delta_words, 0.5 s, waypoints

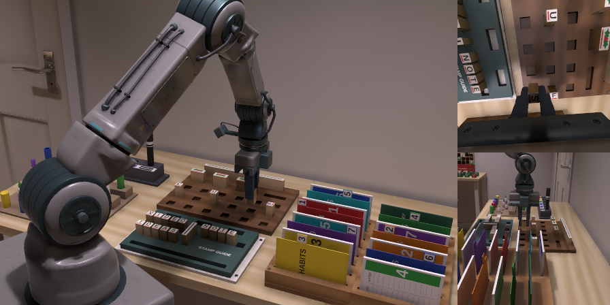R 60 638 1181, 0 100 1, 40 -1 92, 17. Base. Camera 1532, 0 41 91, 100 -1 0

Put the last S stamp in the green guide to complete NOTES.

R left 27 down 11 near 118 tipaway 0 close 7 B500500500
